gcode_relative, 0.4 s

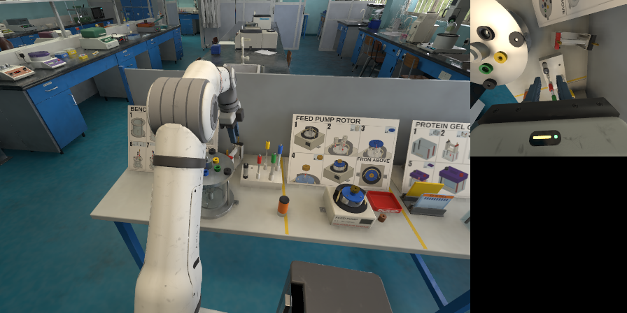R 61 -628 1019, -14 -11 -98, -10 -99 12, 31. Base. Head -80 37. Camera -61 65 1458, 14 -79 -60, -98 -17 0

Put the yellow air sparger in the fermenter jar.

G91 G1 X-37.9 Y-21.1 Z-1.2 A-0.1 B5.3 C24.3 S31.2
